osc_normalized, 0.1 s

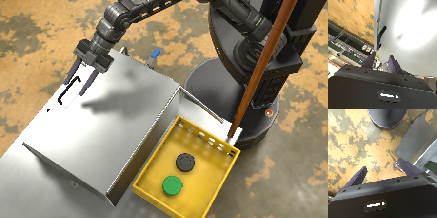R 549 -199 1067, 0 0 -100, 0 100 0, 110. L 756 269 1181, 69 40 -61, -67 67 -32, 46. Camera 593 862 2167, -8 -41 -91, -97 23 -1

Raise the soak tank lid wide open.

[0.000, 0.000, 0.000, 0.000, 0.000, 0.000, -1.00, 0.039, -0.035, 0.003, -0.010, -0.015, -0.001, 0.21]
